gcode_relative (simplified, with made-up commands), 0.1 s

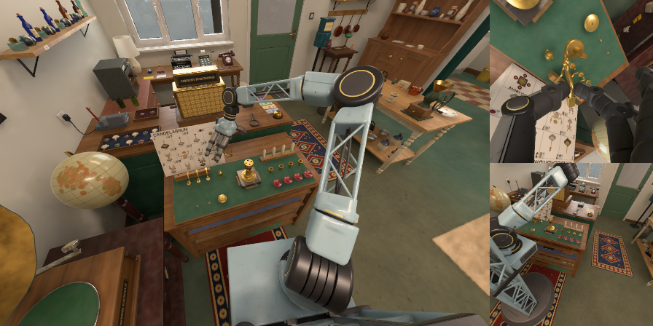R 675 225 292, -18 30 -94, -81 50 31, 2, tips 0 -13 175, 30 98 175, 0 12 177, -30 97 176. Base. Head -8 49. Camera 18 193 910, 65 -9 -75, -14 -99 0

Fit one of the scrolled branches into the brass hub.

G91 G1 X0.2 Y-25.1 Z-1.4 A-0.2 B0.3 C4.1 S0.0
